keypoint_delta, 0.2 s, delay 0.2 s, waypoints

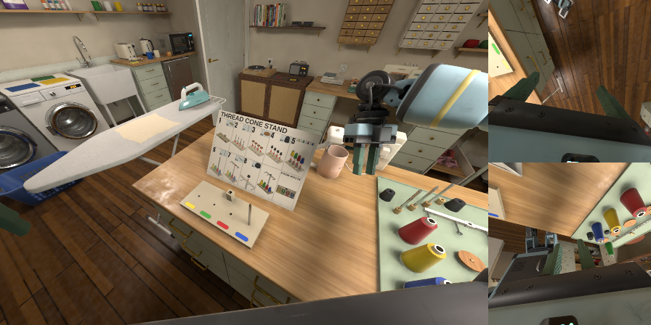R 324 311 313, -2 84 -53, 99 8 10, 29. L -415 255 94, 1 100 0, -86 0 -51, 110. Base. Camera 566, 0 67 74, 100 0 0

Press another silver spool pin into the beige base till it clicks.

R586512505540506499532506528 L499500501502500499502499498 B500500499
